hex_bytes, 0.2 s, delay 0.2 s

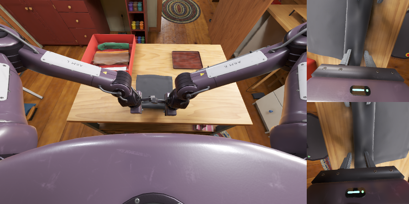R 70 578 269, -14 95 29, 0 -29 96, 40. L -72 580 281, 13 95 29, 1 30 -96, 40. Base. Head 0 63. Camera 604, 0 89 46, 100 0 0

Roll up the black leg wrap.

7FD7EB80A800800800AD47FB812801800800800AC3800800800800800
